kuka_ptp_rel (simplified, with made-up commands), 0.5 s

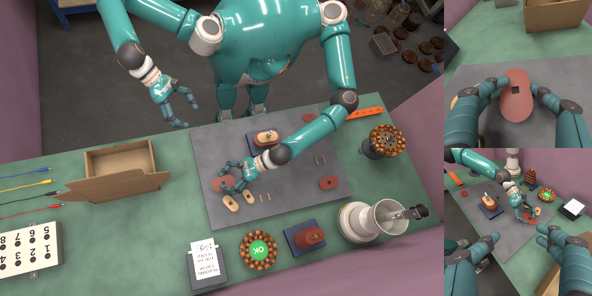R joints 101 143 -72 128 -31 55 -142, 347 -352 262, 54 54 -65, 76 -64 11, 59, tips 0 -39 145, 12 37 147, -12 38 146. L joints 102 18 -79 66 -72 32 -130, 528 -262 38, 7 -80 -60, -99 2 -15, 39, tips 0 28 146, 12 -21 145, -12 -35 147. Torso joints 438. Base. Camera 742 -404 1062, -31 15 -94, 23 97 8

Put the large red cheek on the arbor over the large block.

R: PTP_REL {A1 0.00, A2 0.00, A3 -0.05, A4 -0.03, A5 0.01, A6 0.01, A7 -0.05}
L: PTP_REL {A1 6.72, A2 12.53, A3 -1.74, A4 17.28, A5 -0.86, A6 -0.10, A7 10.61}
L: GRIP(25.9)
L: SET_thumb({thumb_x 0.0, thumb_y -4.6, thumb_z -1.5})
L: SET_index({index_x 0.0, index_y 4.1, index_z -0.8})
L: SET_middle({middle_x 0.0, middle_y 5.0, middle_z -1.4})
